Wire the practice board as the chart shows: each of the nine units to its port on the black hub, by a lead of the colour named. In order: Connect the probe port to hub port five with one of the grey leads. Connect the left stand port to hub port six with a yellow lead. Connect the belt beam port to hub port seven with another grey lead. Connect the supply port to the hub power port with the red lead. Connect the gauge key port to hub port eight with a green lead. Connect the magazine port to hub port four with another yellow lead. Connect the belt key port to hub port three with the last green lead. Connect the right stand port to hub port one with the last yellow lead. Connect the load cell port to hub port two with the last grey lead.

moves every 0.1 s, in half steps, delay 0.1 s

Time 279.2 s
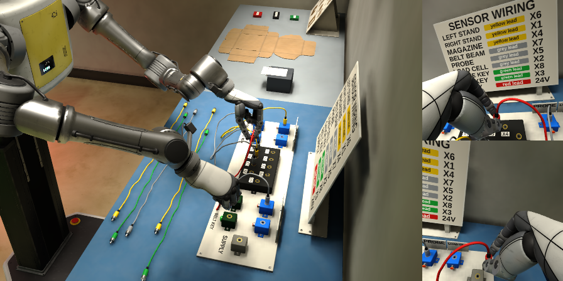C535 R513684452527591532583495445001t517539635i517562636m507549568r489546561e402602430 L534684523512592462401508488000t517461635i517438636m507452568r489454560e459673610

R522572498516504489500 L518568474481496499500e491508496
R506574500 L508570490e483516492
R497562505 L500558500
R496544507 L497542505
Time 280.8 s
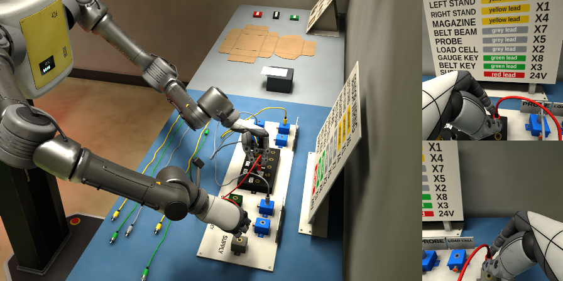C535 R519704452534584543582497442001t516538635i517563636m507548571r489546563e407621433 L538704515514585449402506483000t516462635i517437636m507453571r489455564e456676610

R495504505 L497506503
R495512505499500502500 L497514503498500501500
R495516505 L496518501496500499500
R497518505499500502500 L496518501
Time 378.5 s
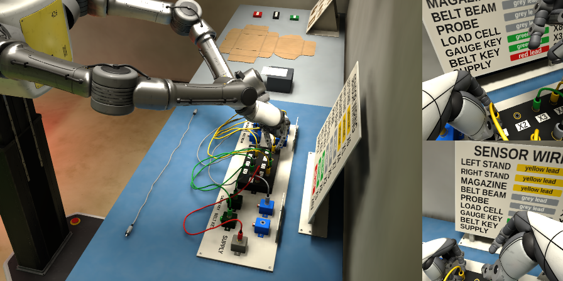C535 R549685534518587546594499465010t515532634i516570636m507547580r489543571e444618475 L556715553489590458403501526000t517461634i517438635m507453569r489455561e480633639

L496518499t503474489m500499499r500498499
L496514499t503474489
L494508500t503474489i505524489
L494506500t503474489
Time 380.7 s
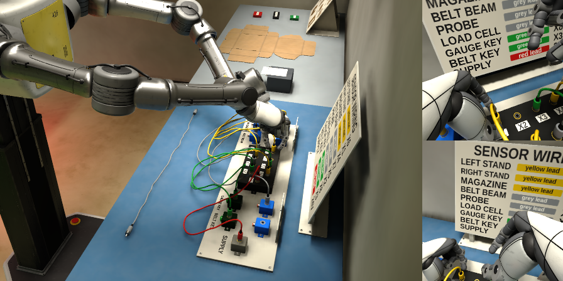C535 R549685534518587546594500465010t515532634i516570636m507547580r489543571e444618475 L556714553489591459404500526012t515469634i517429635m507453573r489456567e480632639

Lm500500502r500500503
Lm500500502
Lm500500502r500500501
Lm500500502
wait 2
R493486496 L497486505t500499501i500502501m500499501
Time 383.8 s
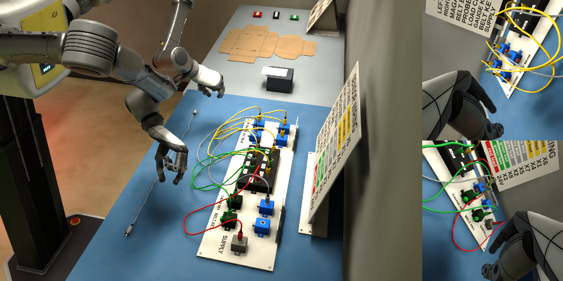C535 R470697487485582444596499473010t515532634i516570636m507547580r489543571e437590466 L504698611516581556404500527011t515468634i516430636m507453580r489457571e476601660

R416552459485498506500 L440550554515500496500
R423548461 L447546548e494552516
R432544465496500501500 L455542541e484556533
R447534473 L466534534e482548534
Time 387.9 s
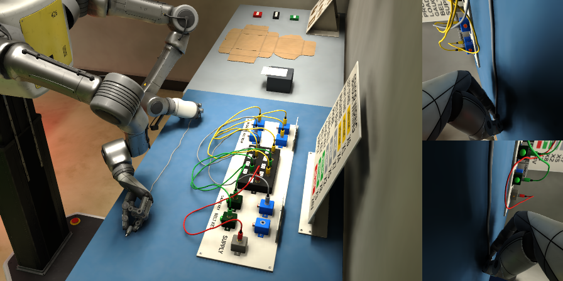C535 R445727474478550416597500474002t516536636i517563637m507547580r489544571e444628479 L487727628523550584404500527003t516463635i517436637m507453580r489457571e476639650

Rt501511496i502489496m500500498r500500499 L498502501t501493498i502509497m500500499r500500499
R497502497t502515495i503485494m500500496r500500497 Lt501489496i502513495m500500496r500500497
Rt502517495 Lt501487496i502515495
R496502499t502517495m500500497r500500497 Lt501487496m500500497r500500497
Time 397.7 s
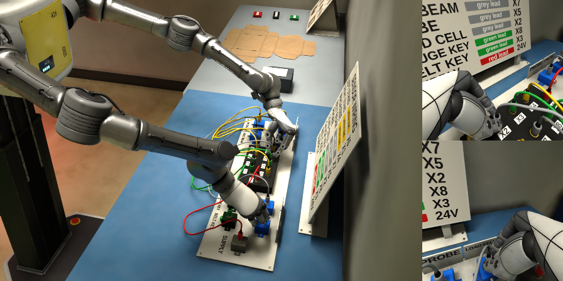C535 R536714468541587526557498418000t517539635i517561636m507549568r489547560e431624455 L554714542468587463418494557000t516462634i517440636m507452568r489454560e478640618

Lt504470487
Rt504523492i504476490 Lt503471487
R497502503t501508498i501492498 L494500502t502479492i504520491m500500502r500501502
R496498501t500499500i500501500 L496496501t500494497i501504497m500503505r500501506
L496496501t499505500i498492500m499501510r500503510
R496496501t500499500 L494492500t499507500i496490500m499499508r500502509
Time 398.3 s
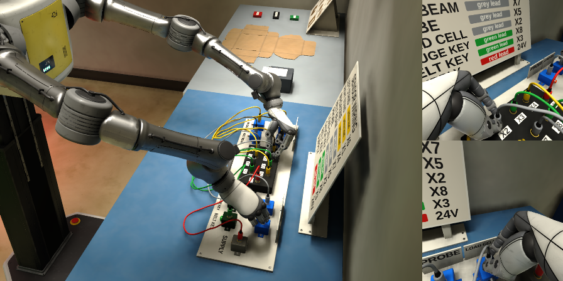C535 R536713468541587526557498418001t516538635i517562637m507549568r489547560e431623454 L554714543467587463418494557000t516462634i521439636m507452570r489455562e478640618

R493488498i500500499 L491482496t499507500i497490500m500500504
R488478495t500498499i500502499 L486472494i498495500m500500502
R481462493t499495499i499507499m500499503r500498503 L483454492t500501500i499499500m500500502e511468516
R477450492t499493499i499508500m500499505r500497507 L483440492t500499500i500501500m500500502e511456518
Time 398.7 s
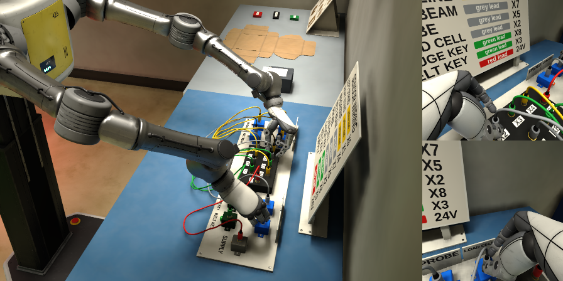C535 R535712467541587526557498418003t516536635i518563636m507549568r489547560e429621453 L553712541467587463418494558012t515470634i516429635m507453578r489457571e479638621

R474438488t499496500i499505500m500499509r500497507 L492422502
R474432486r500498507 L504416514
R478432489t500501500r500499505 L521420532
R483440492m500500502 L535432546
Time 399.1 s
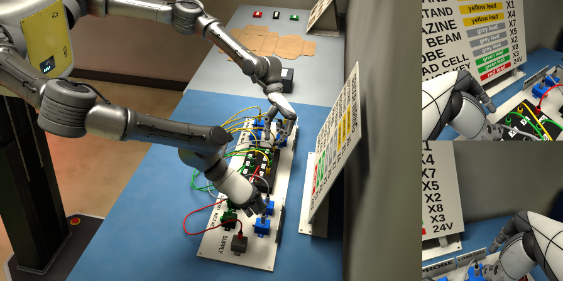C535 R531699464542587526557498418012t515531634i517570636m507547576r489544568e424612446 L553697541468587463418494557011t515469634i516430635m507453580r489457571e482626628

R488452495m500500502 L541452553
R491462498m500500502 L541470553
R494472500m500500502 L532484543
R494482500m500500502 L519492530
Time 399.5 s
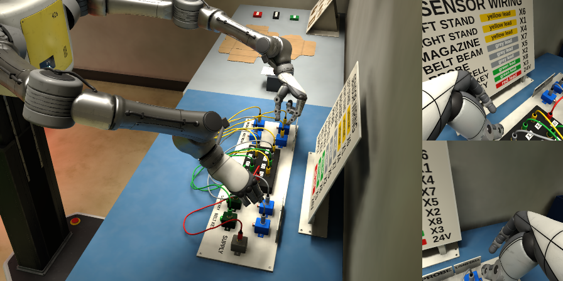C535 R528688463541587526557498418011t515531634i517570636m507547578r489543571e420605442 L562686552467587463418494557011t515469634i516430635m507453580r489457571e482624628

R496490499 L507494517
Ri500499500
hold
hold
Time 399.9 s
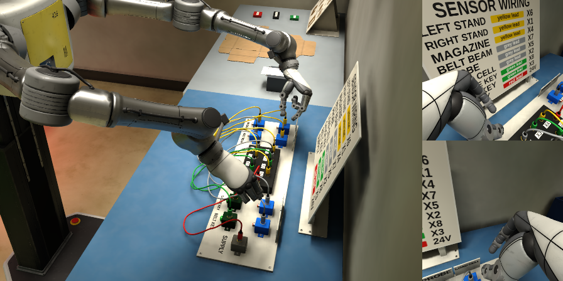C535 R528686462541587526557498418011t515531634i517570636m507547580r489543571e419604442 L566685555467587463419494558011t515469634i516430635m507453580r489457571e482624623

R497498503
hold
L488498503
hold
hold
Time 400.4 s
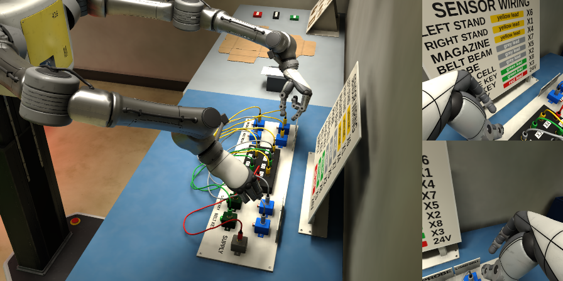C535 R528686462541587526557498418011t515531634i517570636m507547580r489543571e419604442 L566685555467587463419494558011t515469634i516430635m507453580r489457571e482624624

hold
L492496502
Re506500507
R494498502498494501500 L492494508501496498500
R486496502497486503500 L483494515503490497500e499482548
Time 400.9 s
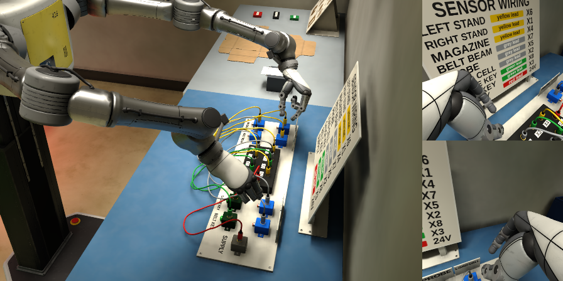C535 R528686462541587526557498418011t515531634i517570636m507547580r489543571e419603442 L565685556467587463418494558011t515469634i516430635m507453580r489457571e482624625

R465494499497482503500 L464494537503486495500e497464594
R446492498497480503500 L445492556503486495500
R432492496497480503500 L431494573503486497500
R426492495497480505500 L428494578503486497500
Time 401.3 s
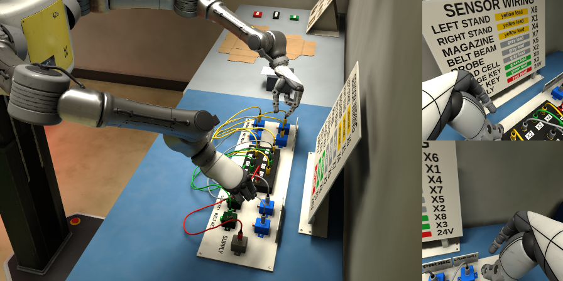C535 R521686462536589529566497425010t515531634i517570636m507547580r489543571e414600438 L560685563473589463413495550011t515469634i516430635m507453580r489457571e481615645

R424496494497482505500 L428496580503488497500
R424498494497484505500 L428496580504490499500
R424496494497484505500 L427498580504490499500
R424494496499484502500 L426498578501490498500
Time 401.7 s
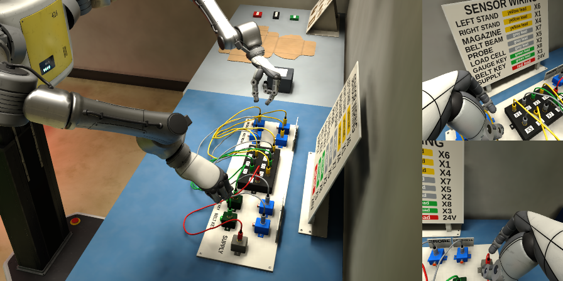C535 R505685461530591530576497435010t515531634i517570636m507547580r489543571e402597431 L545684580480591463409496541011t515469634i516430635m507453580r489457571e473604668

R422494496499482502500e449480481 L427498580502490499500
R422496494497482505500 L428498580502490499500
R424498494497484505500 L430500579503488497500
R426500493497482505500 L432502579503488497500
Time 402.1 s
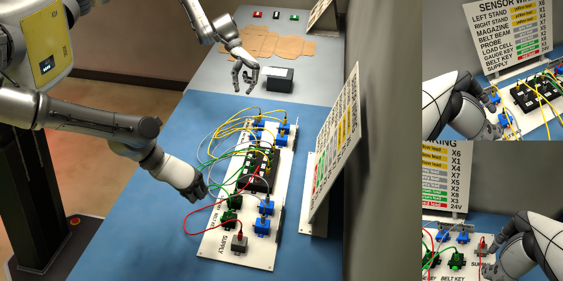C535 R489683460524592532583497445010t515531634i517570636m507547580r489543571e388592425 L529683597485592464406497533011t515469634i516430635m507453580r489457571e460604689

R432502494497482505500 L438504571504488499500
R441504495497482505500 L448506562504488499500
R454510498499484504500 L461510548503490497500
R466512499499484502500 L470512535503490497500
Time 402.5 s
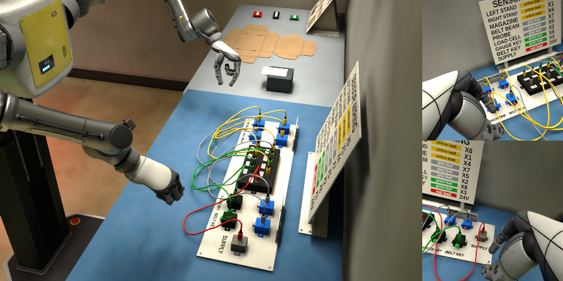C535 R474684458517593532590499456010t515531634i517570636m507547580r489543571e377589423 L516684612490593465403499524011t515469634i516430635m507453580r489457571e446604703

R479514499499488502500 L481514522502492499500
R487512499499492502500 L489514513502494499500e497502503
Re509492504
R496500501
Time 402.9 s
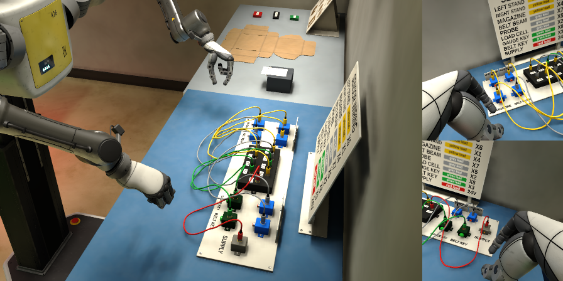C535 R469687458512594532593500465010t515531634i517570636m507547580r489543571e375589422 L512687618494594466402500518011t515469634i516430635m507453580r489457571e441605706

hold
hold
hold
hold
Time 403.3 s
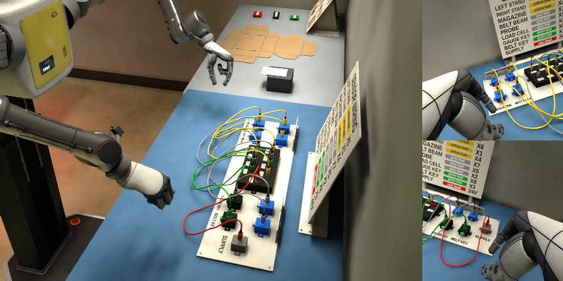C535 R468687458512594532594500465010t515531634i517570636m507547580r489543571e375588423 L512687618494594466402500518011t515469634i516430635m507453580r489457571e441605706

L500500500
L501502498
L501500498
hold
hold
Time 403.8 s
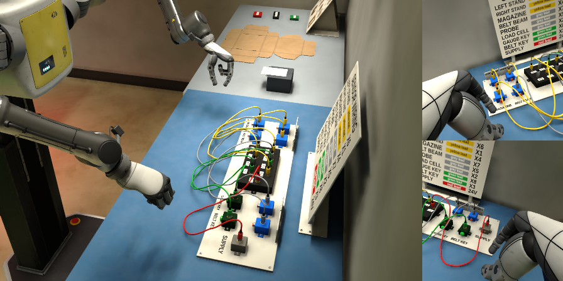C535 R468687458512594532594500465010t515531634i517570636m507547580r489543571e375588423 L512687617494594466402500518011t515469634i516430635m507453580r489457571e442606706

hold
hold
hold
hold
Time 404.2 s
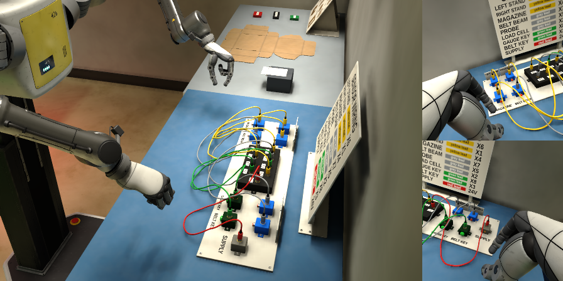C535 R468687458512594532594500465010t515531634i517570636m507547580r489543571e375588423 L512687617494594466402500518011t515469634i516430635m507453580r489457571e442606706

hold
hold
hold
hold
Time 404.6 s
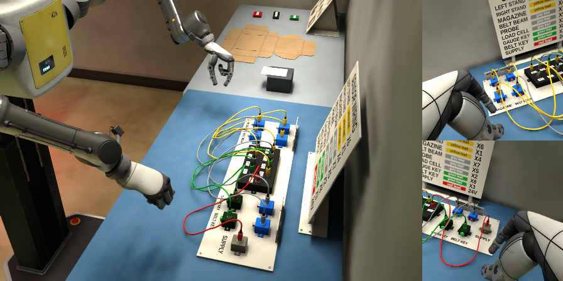C535 R468687458512594532594500465010t515531634i517570636m507547580r489543571e375588423 L512687617494594466402500518011t515469634i516430635m507453580r489457571e442606706

done
